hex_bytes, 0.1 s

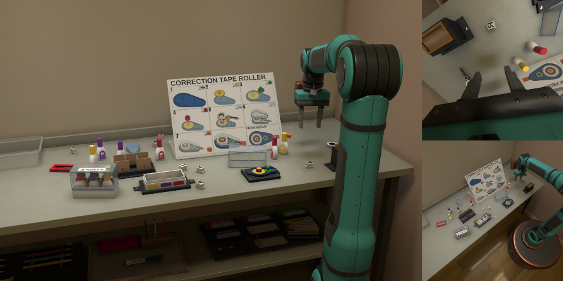R 340 538 1480, 0 100 0, -100 0 -5, 51. Camera 661, 0 37 93, 100 1 0

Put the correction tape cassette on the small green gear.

75770882C7F280B7A9888
